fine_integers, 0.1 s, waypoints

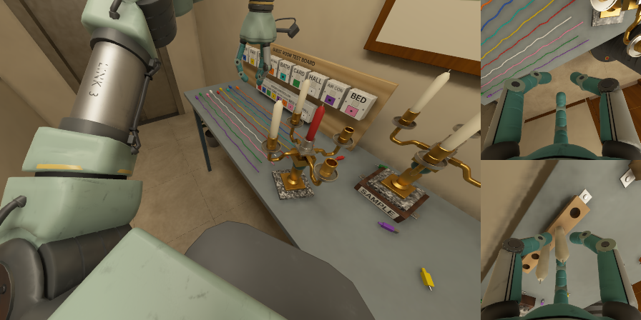R 411 -688 89, -6 -3 -100, -92 40 4, 34, tips 0 -25 146, 22 12 146, -21 13 147. L 585 222 311, -2 3 -100, -56 -83 -1, 36, tips 0 26 147, 22 -13 146, -22 -13 147. Base. Camera 98 32 498, 61 30 -73, 44 -90 0
41142,-68757,8855,16885,-25667,-118,3361,0,-2469,14629,2166,1228,14634,-2125,1282,14654,58457,22163,31118,-29859,9061,448,3555,0,2580,14681,2221,-1300,14625,-2243,-1271,14662,0,0,0

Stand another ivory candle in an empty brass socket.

41090,-68794,8814,16887,-25677,-116,3265,0,-2324,14629,2013,1123,14637,-1983,1182,14653,58413,22266,31133,-29805,9040,377,3570,0,2434,14661,2170,-1249,14638,-2174,-1252,14659,-33,-37,-6
